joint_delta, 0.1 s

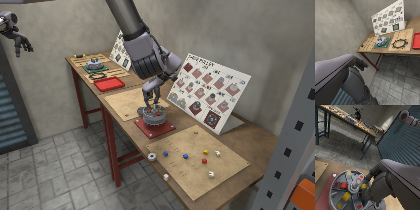R joints 0 23 82 58 -99 -105, 310 -342 100, -9 -1 -100, -25 97 1, 2, tips 16 34 124, 21 57 125, 5 45 62, -12 43 55, -28 40 51. L joints 21 21 80 23 -65 -4, 592 425 260, 0 0 -100, -100 0 0, 96, tips 15 12 123, 26 -105 124, 5 -106 125, -16 -106 122, -40 -102 103. Torso joints 742. Base. Camera -541 -424 594, 86 5 -50, 6 -100 0

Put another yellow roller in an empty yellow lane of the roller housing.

R504499494500497493498t503510497i499490496m500500500r500499501l500500500 B500500500
